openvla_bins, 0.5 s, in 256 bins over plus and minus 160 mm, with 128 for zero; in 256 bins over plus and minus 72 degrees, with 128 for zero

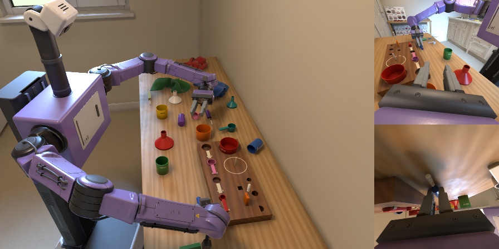R 51 298 963, -11 12 99, -99 10 -13, 15. L 45 -54 1213, -30 77 -56, -93 -10 36, 36. Base. Camera 844, 0 -79 -61

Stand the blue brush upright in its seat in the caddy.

141 83 104 119 126 109 0 128 128 128 128 128 128 98 128 128 128
